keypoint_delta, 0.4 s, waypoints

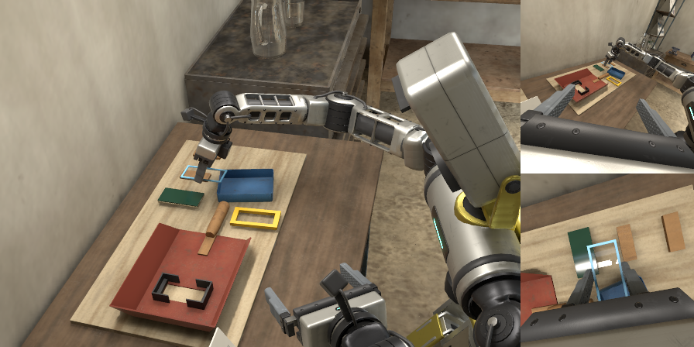R -198 881 1133, -35 93 8, 28 2 96, 50. L 33 645 548, -36 31 88, 93 3 37, 110. Base. Camera 960, -4 62 78, 100 6 0

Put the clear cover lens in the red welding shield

R499490351504500503498502484 L500500500 B500500500
